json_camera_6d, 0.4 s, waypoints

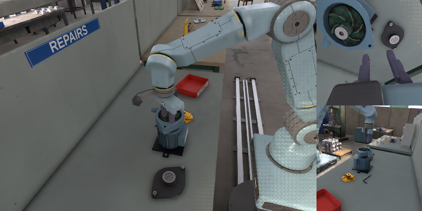R 24 29 672, 6 80 60, 55 48 -68, 35. Camera 648, -6 -79 -61
{"arm": {"position": [0.024, 0.029, 0.672], "rotation": [0.832, -0.371, 0.412, 0.552, 0.479, -0.683], "gripper": 0.035}}

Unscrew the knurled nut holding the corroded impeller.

{"arm": {"position": [0.043, -0.020, 0.723], "rotation": [0.987, 0.046, -0.156, -0.152, 0.598, -0.787], "gripper": 0.035}}
